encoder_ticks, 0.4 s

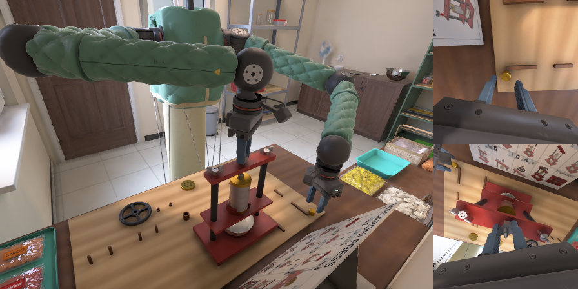R joints 94 33 -93 98 92 -88 22, 803 -68 281, 1 0 -100, 69 -73 0, 23. L joints 73 41 -87 91 76 -81 -41, 833 209 54, 0 0 -100, -100 4 0, 39. Torso joints 731. Base. Camera 1212 -307 571, -81 33 -49, 36 93 3
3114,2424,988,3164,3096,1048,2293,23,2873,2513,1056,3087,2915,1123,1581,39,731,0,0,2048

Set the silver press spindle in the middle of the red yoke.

3124,2423,976,3161,3111,1051,2895,0,2874,2514,1056,3088,2915,1122,1582,39,730,0,0,2048
